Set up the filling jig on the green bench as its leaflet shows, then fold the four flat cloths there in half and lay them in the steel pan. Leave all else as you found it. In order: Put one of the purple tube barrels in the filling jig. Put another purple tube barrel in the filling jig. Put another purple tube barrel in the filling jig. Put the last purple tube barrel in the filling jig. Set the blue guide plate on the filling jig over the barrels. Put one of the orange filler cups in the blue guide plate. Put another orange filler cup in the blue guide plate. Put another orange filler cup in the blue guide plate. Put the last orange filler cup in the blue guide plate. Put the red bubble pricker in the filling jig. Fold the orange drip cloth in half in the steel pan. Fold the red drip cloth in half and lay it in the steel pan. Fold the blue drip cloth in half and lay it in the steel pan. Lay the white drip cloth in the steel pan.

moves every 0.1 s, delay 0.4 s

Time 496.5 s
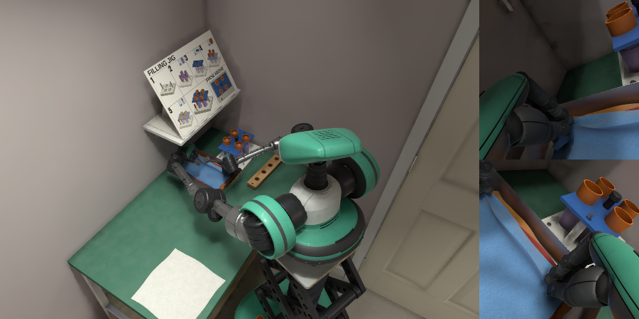C545 R485812543486598512513490599000t515541626i525549625m507549626r490540566l479539559e569749532 L446809565519589542486545412000t514459626i524451625m506450626r490460566l479461559e474761455

Rt501517494r500500497l501500497 Lr500500497l501500498
Rr500500497l500500498 Ll500500498
Rr500500497l500500498 Lr500500497l500500498
Rr500500497l500500498 Ll500500498
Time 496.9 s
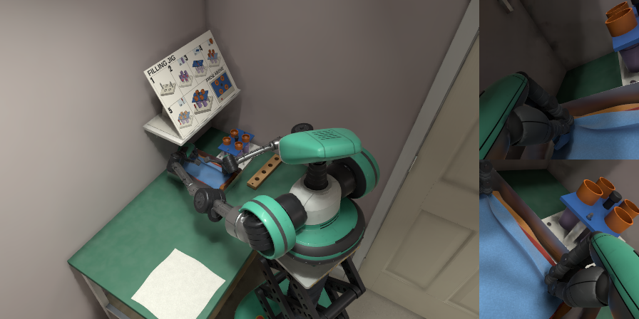C545 R485812543486598512513490599000t516542625i524549625m507548626r490540564l479539557e569749532 L446809565519589542486545412000t515456625i525452625m506451626r490460563l479461557e474761455

Rl500501498 Lr500499497l500499498
Rr500501497l500501498 Ll500499498
Rl500501498 Lr500499498l500499498
Lr500499498
Rr499501499l500501499 Ll500499499
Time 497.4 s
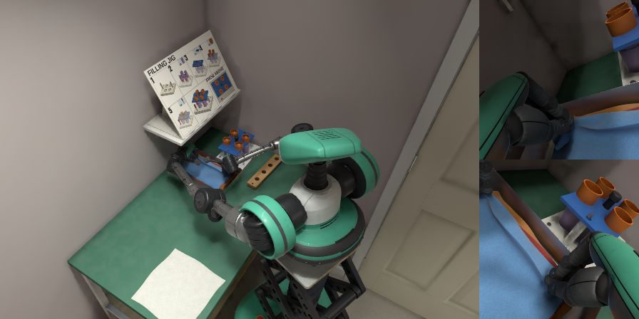C545 R485812543486598512513490599000t516542625i524548625m507548626r490540560l479539554e569749532 L446809565519589542486545412000t515456625i525452625m506452626r490460559l479461554e474761455

Lr500499499
Rr500501499l500501499 Lr499498499
Rr500501499
Rr500502499
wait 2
R500500501501500500500 L501500500501500500500
R501499501 L502500501502499500500
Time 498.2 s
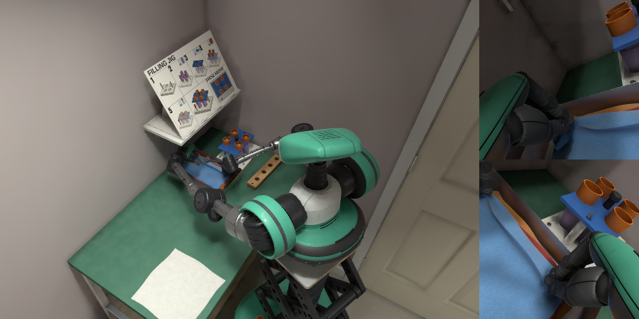C545 R485812543486598512513490599000t516542625i524548625m507548626r490543556l478542551e569749532 L446809565519589542486545412000t515456625i525452625m506452626r490457556l478459551e474761455

R502499502502499501500 L502500503502498501500
R502498503503498501500 L503500504503497501500
R503499503503499501500 L504499504503496501500
R503499502503499501500 L504500504503496501500
R502499503503499500500 L504500504503496501500
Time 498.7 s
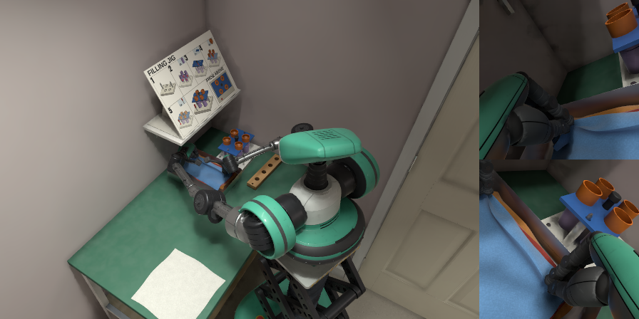C545 R486812543486598513513489599000t516542625i524548625m507548626r490543556l478542551e569749532 L446809565519588544487546412000t515456625i525452625m506452626r490457556l478459551e474763454

R502498503503499500500t499501499i499502500m499502499r500500501l500500501 L504500504503496501500
R503499503503499501500r500498504l501499504 L504500504503497500500
R503499503503499501500r500498506l501498506 L503500504503497500500
R502499502502499500500t500505499i500501500m500499500r500498506l501498506 L503500503503497501500
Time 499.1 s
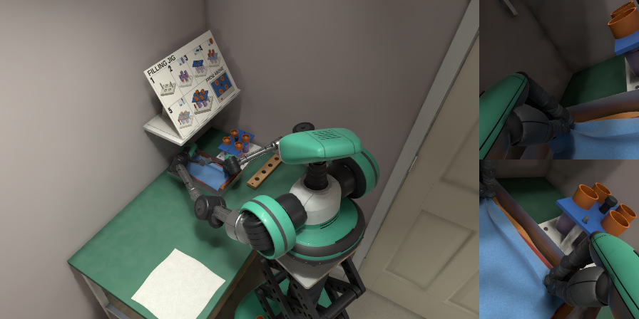C545 R487811545484597517511484598000t516542625i524548625m507548626r490543556l478542551e571748533 L447809567514586548491550414000t515456625i525452625m506452626r490457556l478459551e475767452

R501499501i500501500m500499500r500499504
R501499500501500500500
R500500500t501503499m500500499r500500501 L500499500
R500500500r500500502l500500501
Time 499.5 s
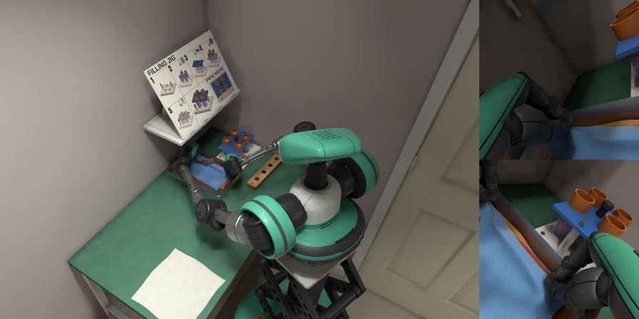C545 R488811546483596521509480598000t514541625i523548625m506550625r490541561l479540555e572748534 L449809569511584553495553416000t515456625i525452625m506452626r490457556l478459551e476771450

Ri501502500
Rt500504498m500499499
hold
Rr500500499
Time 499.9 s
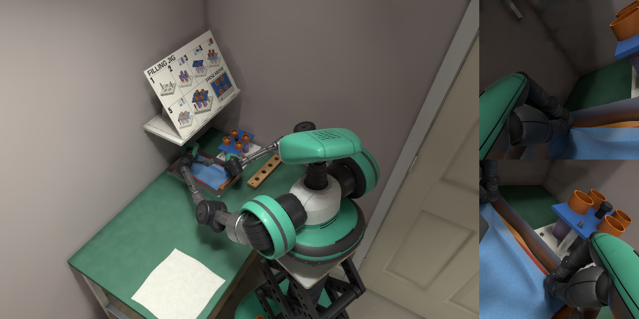C545 R488811546483596522509479597000t514541625i523548625m506551625r490541564l479539558e572748534 L449809569510584554495554416000t515456625i525452625m506452626r490457556l478459551e476772449

Rt501505499i500501500m500498500l500500499
Rr500500498
Rl500500498
Rt500504498i501502500m500499499l501500499
Rl501500500
Rt500503499r500500501
Rt500505499l500500501
Rr499500500
Rt500504499r500500499l500500499 L500500500
Rr500500499l500500499
Rr501500500l501500500
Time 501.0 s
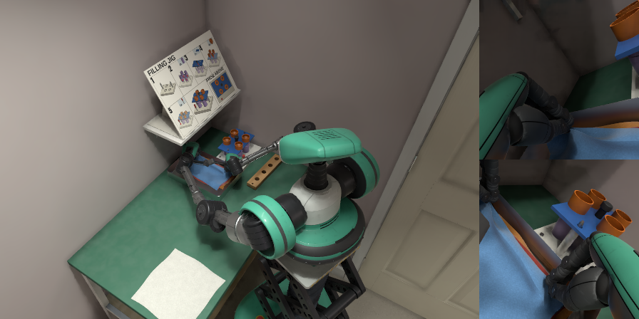C545 R488811546483596522509479597000t514540625i524548625m507550625r490540564l479539558e572748534 L449809570510584554495554416000t515456625i525452625m506452626r490457556l478459551e476772449

Rr500500501l500500501
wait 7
Ri501503501
hold
Ri501502500
hold
Ri500501500
Rt500503499i500502500
hold
hold
hold
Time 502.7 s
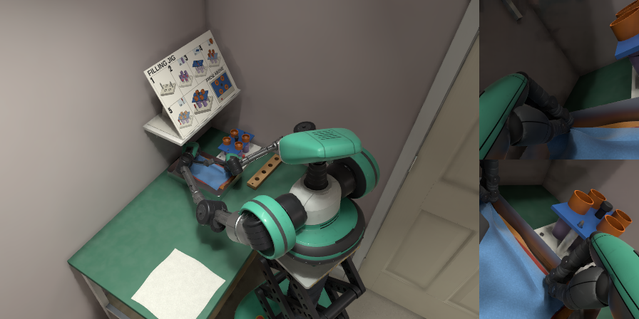C545 R488811546483596522509479597000t514541625i523548625m507550625r490540564l478539558e572748534 L449809570510584554495554416000t515456625i525452625m506452626r490457556l478459551e476772449

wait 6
Rr500500499
R500499499t500503499i501504501m499500500 Lt501484494i497506497m499507496e497500498
R499498498t500495500i502509502m500507501r500500501e498496500 Lt500496498i499497500m500497499r500502502l500500501
R498496497500499500500t500485500i503517502m500511501r500500502l501500501 Lt500509500i500485501m501484500r500502506l501501503
R497495496t500483499i501518500m500515499 L500497499t500518500i500482501m500481500l501502505
R498496495500499500500t500486500i500516500m500515500l500500501 Lt500516500i500485500m500485500r500501505
R498495496i499512499m500510500r500500501l500500501 Lt499515499i499490499m500490500
R498496497i499505499 Lm500495500r500500502l500500502
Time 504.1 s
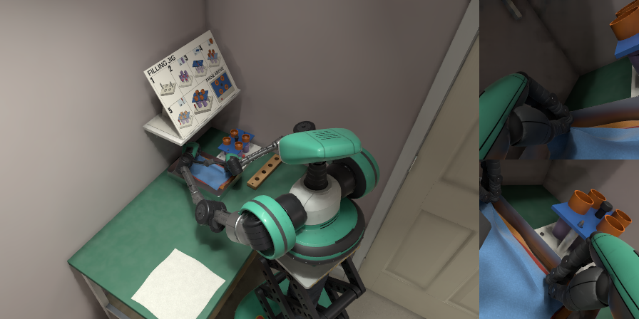C545 R487810546483596522509479597000t514539625i524551626m506554625r490540564l478539558e572747534 L449809570510584554495554416000t516456625i525449626m506450625r490458557l478459552e475772449

Lr500500502
Rt501501500 L500499500t500502500r500500502l500500502
Rt501501500 Lr500500502
Ll500500502
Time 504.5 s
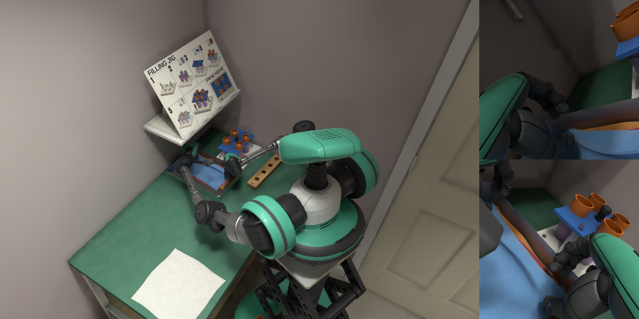C545 R486808544483596522508479597033t514523625i525571626m506570625r490540566l479539559e571746534 L449809569510584554495554416027t515474624i524431625m507431625r490460563l479461556e475772449

Ll501500501
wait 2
R500496499499499500500 L500497498
R499492497499499501500 L499494497
R498488495498499501500 L497490495
R497486492498498501500 L496488493
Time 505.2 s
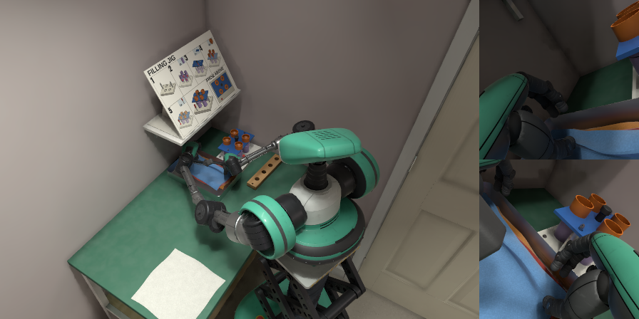C545 R486808544483596522508479597033t515523625i524571625m506571625r490540566l479539560e571746534 L449809569510584554495554416032t515477624i524430625m506429625r490460566l479461559e475771449

R496487489498498501500 L494489490
R494490486498498500500 L492492487
R492493484498497499500 L491494485
R492494484498497499500e491495496 L490494484499500500500
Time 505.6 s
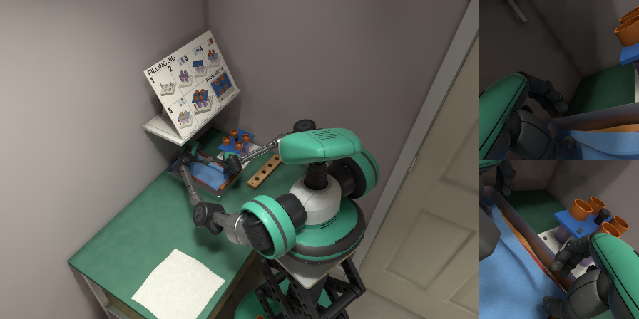C545 R486805542481596519506481598033t515523625i524571625m506571625r490540566l479539560e572745534 L448806568510584554495554416032t515477624i524430625m506429625r490460566l479461559e473772447

R492495483499497499500 L490495484
R493495483499498498500 L490495485
R494496487499498499500 L492496488
R496498492 L495497492499500500500
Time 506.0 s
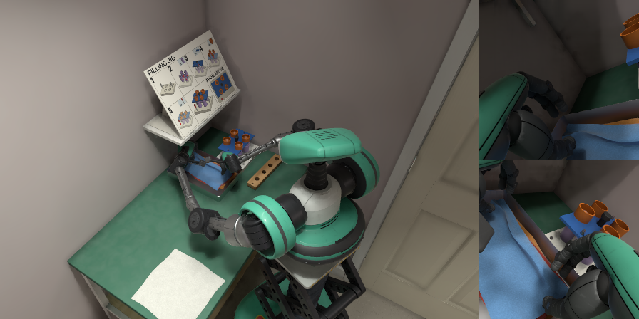C545 R483801536481597516502484599033t515523625i524571625m506571625r490540566l479539560e570744534 L444802562510584553495554416032t515477624i524430625m506429625r490460566l479461559e470773441

R499499496
R500500499499500499500 L500499499
R500500500
R500500500500500500500
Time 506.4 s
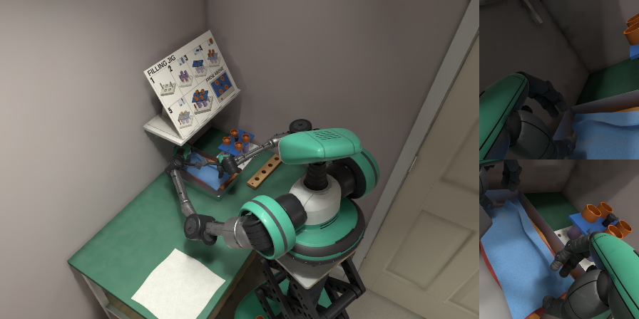C545 R480799530482597514499485599033t515523625i524571625m506571625r490540566l479539560e566743532 L441801556510584553495553416032t515477624i524430625m506429625r490460566l479461559e466774435

Rt500497500i500502500m500503500 Lt500503500i500496500m500497500
R500499499500499500500t500492500i500508500m500508500 L499499497t500509500i500491500m500491500
R500499498t500487500i500512500m500512500 L497499493t500512500i500488500m500488500
R500499497500498500500t500490500m500510500 L495499487499499499500e492499486
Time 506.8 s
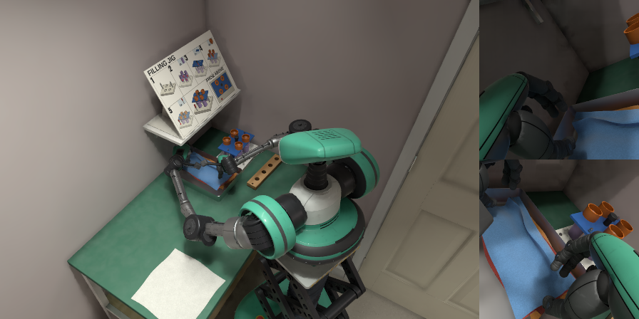C545 R480799529483598513499486599033t515523625i524571625m506571625r490540566l479539560e566743531 L440800556510585552495553415032t515477624i524430625m506429625r490460566l479461559e466774434

R499499495499497499500 L492498481498498499500e490499481
R499498494499497499500 L490497476497498500500e490501477
R499498492499496499500 L489497473497499500500e490501475
R499498492499495499500 L489497471497499499500e490499474
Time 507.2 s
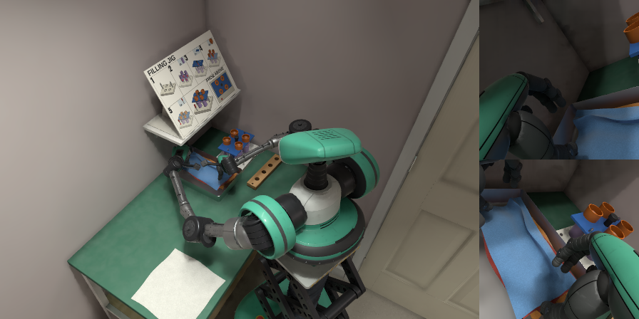C545 R480799529482598513498486599051t515514625i524580625m506580625r490540566l479539560e566743531 L439800553510585552495553415052t515486624i524420625m506419625r490460566l479461559e465775433

R498497493499495499500 L489497471497498499500
R499498493499496499500 L489497472497498499500
R500499493499495499500 L491498472496497499500
R502499495498494499500 L497498473493495499500
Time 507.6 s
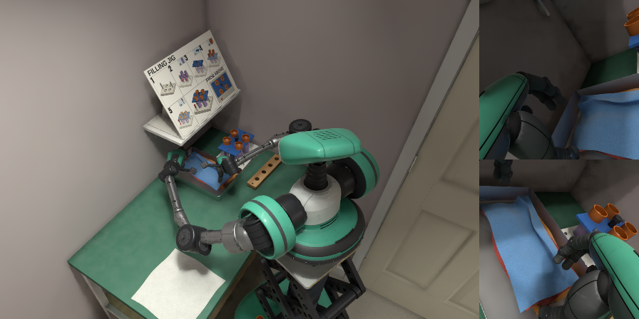C545 R479799526484598511492488599058t515510625i524583625m506584625r490540566l479539560e566742531 L435799542509587549498549413057t515489624i524417625m506417625r490460566l479461559e461775423

R505499497498493498500 L502499474491493499500
R506500497498492498500 L506500475490492498500
R507500497498492499500 L508500476489492498500
R507500498498492499500e511495507 L508500476488492498500
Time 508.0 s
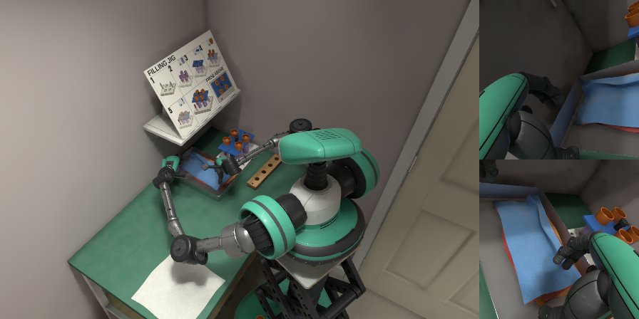C545 R479798523484598508484489598058t515510625i524583625m506584625r490540566l479539560e566742532 L431798530508589544503544410057t515489624i524417625m506417625r490460566l479461559e458774411

R507500498498492498500 L507500476489491497500
R506501498498493498500 L507499479490492498500
R505500499499494499500 L506499483492494499500
R504500500499496499500 L504500487494495499500
